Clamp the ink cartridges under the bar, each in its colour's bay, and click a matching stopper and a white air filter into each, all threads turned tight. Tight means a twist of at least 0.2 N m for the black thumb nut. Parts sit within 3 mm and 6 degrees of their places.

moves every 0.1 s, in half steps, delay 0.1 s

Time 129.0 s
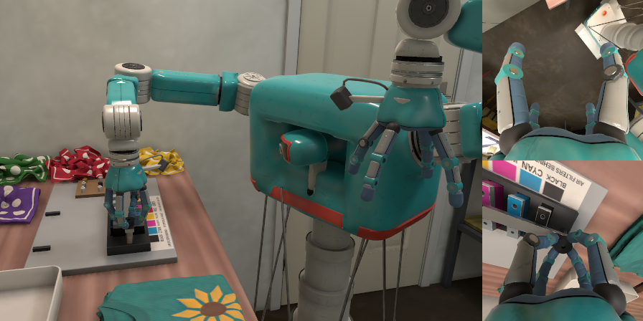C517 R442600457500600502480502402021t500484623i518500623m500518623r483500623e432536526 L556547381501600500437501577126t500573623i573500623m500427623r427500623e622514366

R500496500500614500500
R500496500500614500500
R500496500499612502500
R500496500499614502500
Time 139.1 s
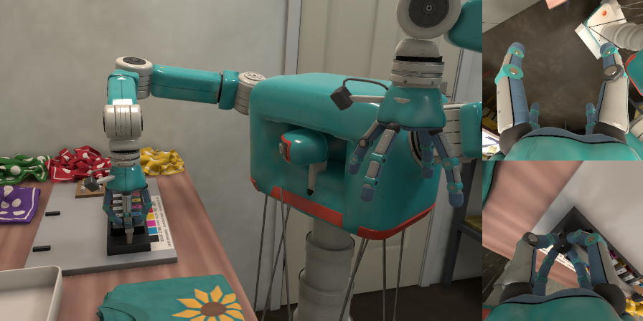C517 R442600456499600500489500599021t500483622i517500622m500517623r483500623e432533526 L556547381501600500437501577126t500573623i573500623m500427623r427500623e622514366

R502496501500614500500
R502496501500614500500
R502496501500614500500
R502496501500614500500e502490497
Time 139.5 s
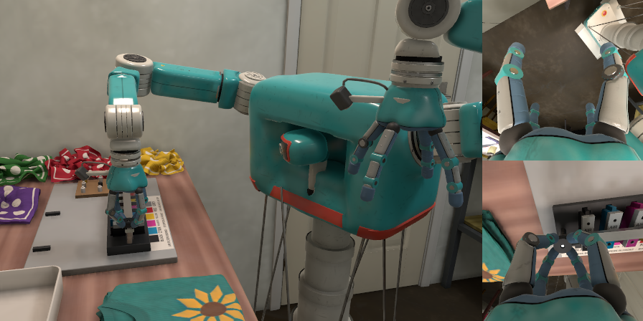C517 R442600456498600501567501574021t500483622i517500622m500517623r483500623e433531526 L556547381501600500437501577126t500573623i573500623m500427623r427500623e622514366

R502496501500614500500
R502496501500616500500
R500496503500614500500
R500496503500614500500e503488495
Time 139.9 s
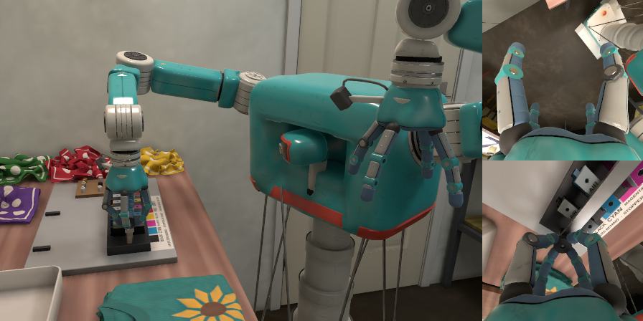C517 R442600456498600501600502500021t500483622i517500622m500517623r483500623e433529525 L556547381501600500437501577126t500573623i573500623m500427623r427500623e622514366

R502496501500614500500
R500496503500614500500
R500496503500614500500
R500496503500588500500
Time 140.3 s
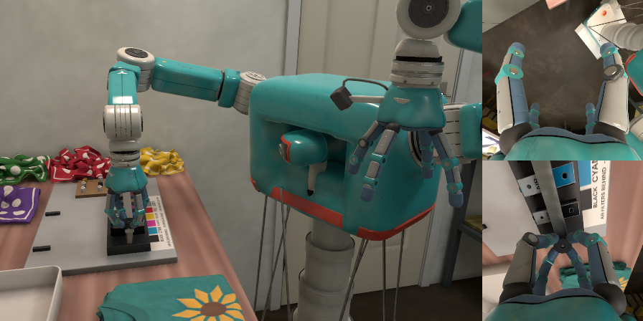C517 R442600456499600502566502425021t500483622i517500622m500517623r483500623e434527525 L556547381501600500437501577126t500573623i573500623m500427623r427500623e622514366

R502496501500544500500
hold
hold
R500496503502496501500t500511494i483500491m500482491r518500490
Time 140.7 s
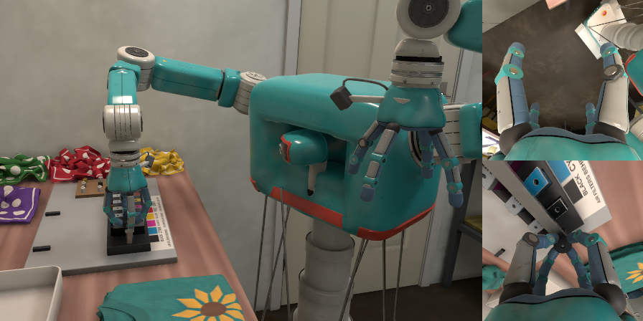C517 R442600456499600502541502409021t500483622i517500622m500517623r483500623e434527524 L556547381501600500437501577126t500573623i573500623m500427623r427500623e622514366

R500496503502494501500t500504498i494500497m500494497r506500497
R502496501500492500500t500499500i501500500m500501500r499500500
R502498501500484500500t500498500i502500500m500502500r498500500
R502498501500448500500t500497500i503500500m500502500r497500500
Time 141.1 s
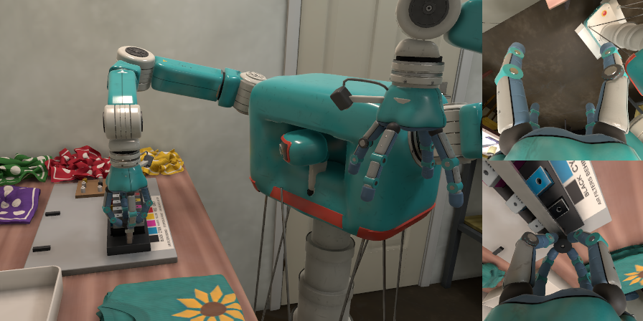C517 R442600456499600502546502411025t500481623i519500623m500519623r481500623e434527524 L556547381501600500437501577126t500573623i573500623m500427623r427500623e622514366

R502498501500410500500t500496500i503500500m500503500r497500500
R502496501500390500500t500495500i504500500m500505500r495500500e499504502
R502496501500386500500t500497500m500504500
R502496501500386500500
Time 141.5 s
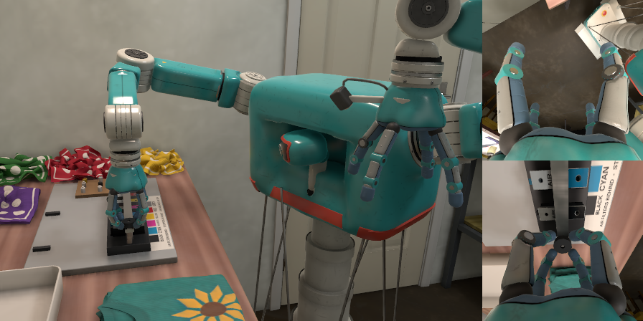C517 R442600457498600502591502458034t500476623i523500623m500523623r477500623e434528524 L556547381501600500437501577126t500573623i573500623m500427623r427500623e622514366

R502498501500388500500r499500500
R502498501500386500500
R500496500500386500500e499504502
R500498500500386500500
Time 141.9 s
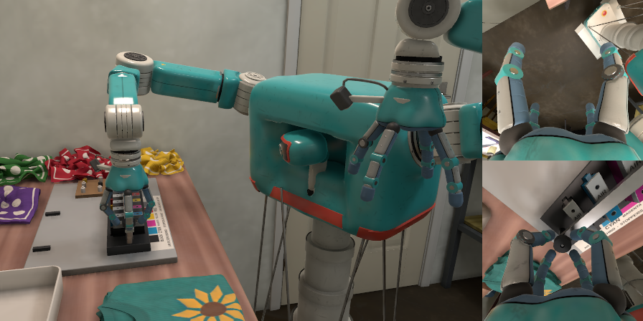C517 R442600456498600501592501538036t500476623i524500623m500525623r475500623e433530525 L556547381501600500437501577126t500573623i573500623m500427623r427500623e622514366

R502498501500386500500
R502498501500388500500
R502496501500388500500
R502496501500388500500e500500500
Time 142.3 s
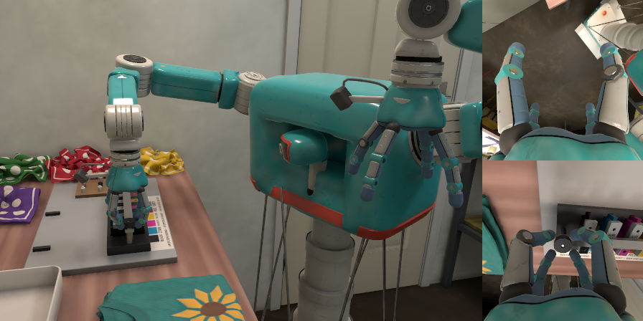C517 R442600456499600501533500594036t500476623i524500623m500525623r475500623e433531526 L556547381501600500437501577126t500573623i573500623m500427623r427500623e622514366

R500496500500388500500
R500496500500388500500
R502498501500386500500
R500498503500386500500
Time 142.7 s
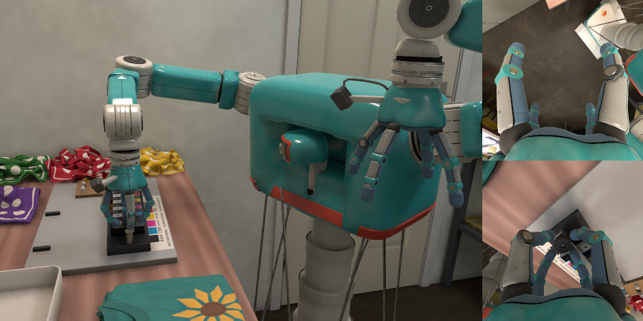C517 R442600456499600501452499588036t500476623i524500623m500525623r475500623e433532526 L556547381501600500437501577126t500573623i573500623m500427623r427500623e622514366

R500498503500386500500
R500498500500386500500
R500498500500388500500e500502500
R502498501500388500500
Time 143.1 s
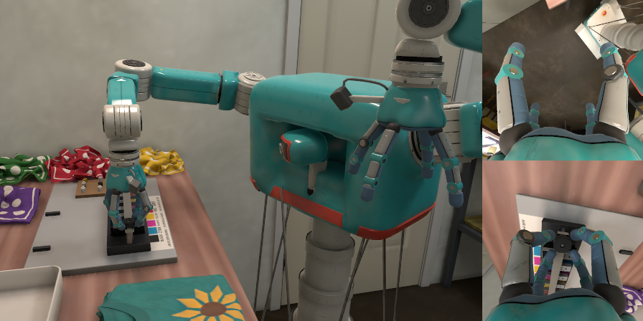C517 R442600456500600501403499523036t500476623i524500623m500525623r475500623e432534526 L556547381501600500437501577126t500573623i573500623m500427623r427500623e622514366

R502496501500388500500
R502498501500388500500
R502496501500386500500
R502498501502386501500
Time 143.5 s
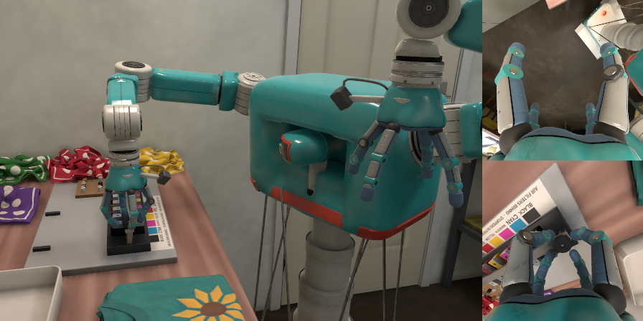C517 R442600457500600501418501443036t500476623i524500623m500525623r475500623e432535526 L556547381501600500437501577126t500573623i573500623m500427623r427500623e622514366

R502498501500388500500e500500497
R502498501501388498500
R499496502500396500500
R502498501500432500500
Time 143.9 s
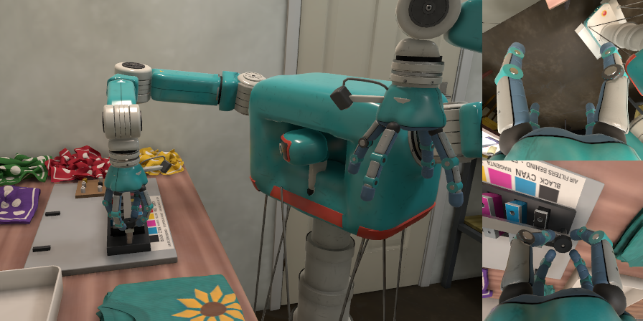C517 R442600457500600502486502401036t500476623i524500623m500525623r475500623e432536526 L556547381501600500437501577126t500573623i573500623m500427623r427500623e622514366

hold
R502498501
hold
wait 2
R500496500500504500500t500504500i496500500m500495500r505500500
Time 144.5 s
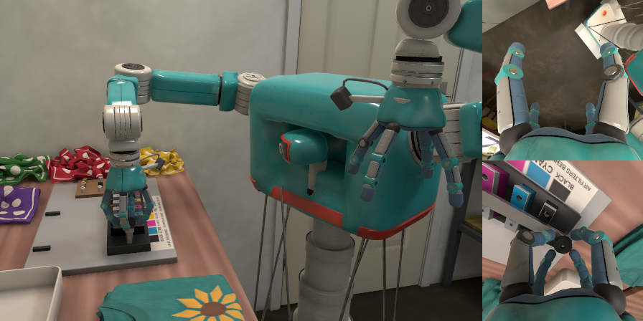C517 R442600457499600502506502400036t500476623i524500623m500525623r475500623e432537526 L556547381501600500437501577126t500573623i573500623m500427623r427500623e622514366

R500496500500506500500
Rt500504501i496500501m500495500r505500500
R502498501t500504501i496500501m500494500r505500500
Rt500504500i495500500m500494500r505500500
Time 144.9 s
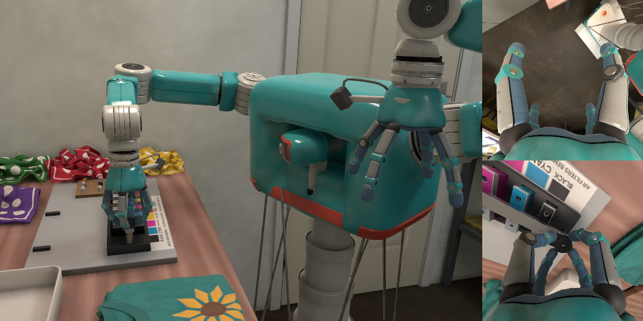C517 R442600457499600502503502400028t500480623i521500623m500521623r479500623e432536526 L556547381501600500437501577126t500573623i573500623m500427623r427500623e622514366

Rt500506500i494500500m500499500r506500500
Rt500505498i493500497m500493497r507500497
Rt500511494i484500491m500483491r516500491
R502498501500508500500t500516490i476500485m500474485r523500485
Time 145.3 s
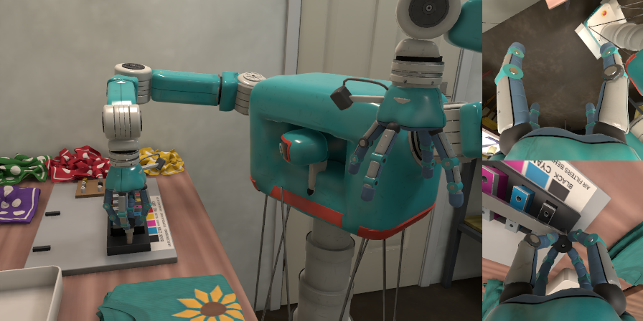C517 R442600457499600502503502400024t500482624i519500624m500520624r482500624e432536526 L556547381501600500437501577126t500573623i573500623m500427623r427500623e622514366

R502498501500548500500t500517490i475500485m500474485r524500485
R502496501499590502500t500516491i476500486r523500486
R502496501499608502500e499492502
R502496501500612500500
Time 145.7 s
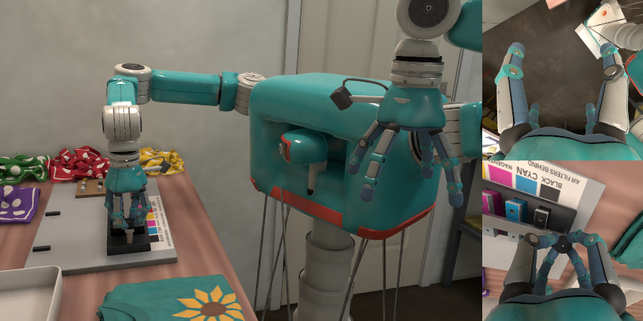C517 R442600457499600502470502405021t500483623i518500623m500518623r483500623e432537526 L556547381501600500437501577126t500573623i573500623m500427623r427500623e622514366

R500496500500614500500
R500496500500614500500
R500496500500614500500
R500496500500614500500e502488501
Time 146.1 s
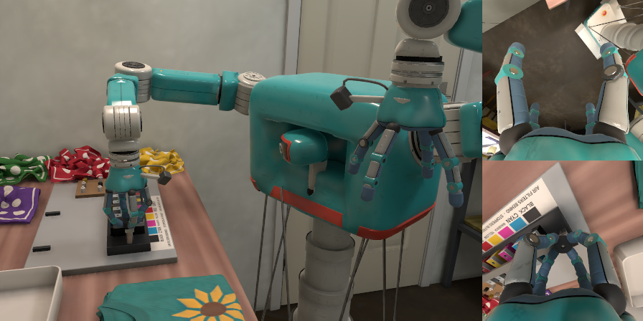C517 R442600457500600502409501459021t500483623i518500623m500518623r483500623e432536526 L556547381501600500437501577126t500573623i573500623m500427623r427500623e622514366

R500496500499614502500
R500494500499614502500
R500496500499614502500
R500496500500614500500
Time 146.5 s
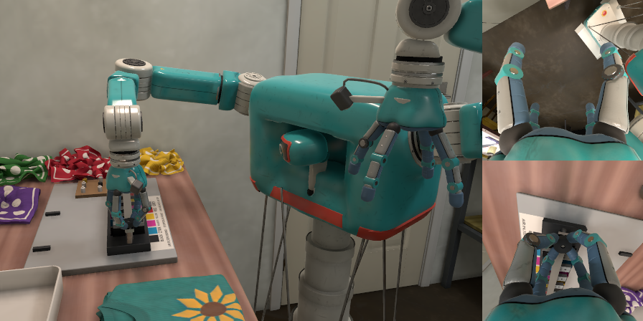C517 R442600457500600501408499540021t500483623i518500623m500518623r483500623e432534526 L556547381501600500437501577126t500573623i573500623m500427623r427500623e622514366

R500496500500614500500
R500496500499614502500
R500496500499612502500e502488497
R499496502500614500500
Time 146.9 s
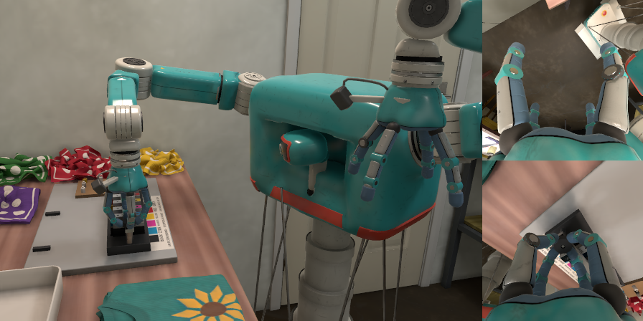C517 R442600456499600501469499595021t500483623i518500623m500518623r483500623e433533526 L556547381501600500437501577126t500573623i573500623m500427623r427500623e622514366

R499496502498614499500
R500496503500614500500
R500496503500614500500
R500496503500614500500
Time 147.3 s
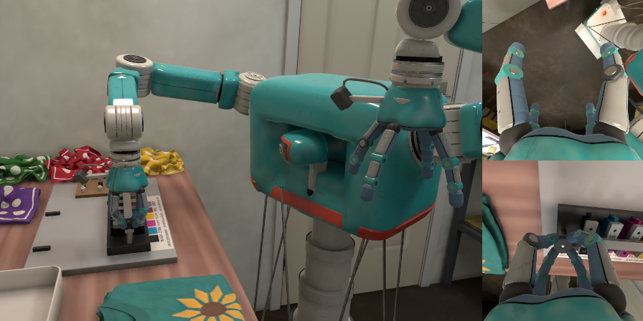C517 R442600456499600500550500586021t500483623i518500623m500518623r483500623e433531526 L556547381501600500437501577126t500573623i573500623m500427623r427500623e622514366

R500496503500612500500e502490497
R500496503500614500500
R500496503500614500500
R500496503500614500500
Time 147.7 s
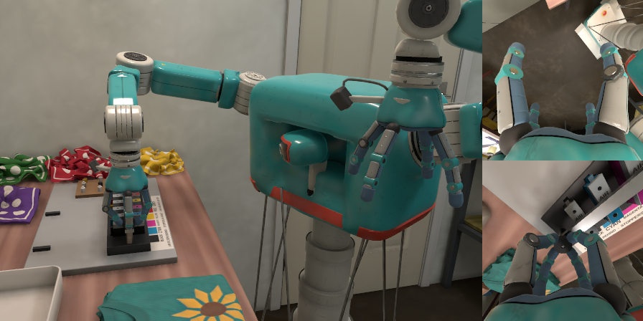C517 R442600456498600501598502520021t500483623i518500623m500518623r483500623e433530525 L556547381501600500437501577126t500573623i573500623m500427623r427500623e622514366

R500496503500614500500
R500496503500614500500e503486495
R500496503500616500500
R502496501500606500500
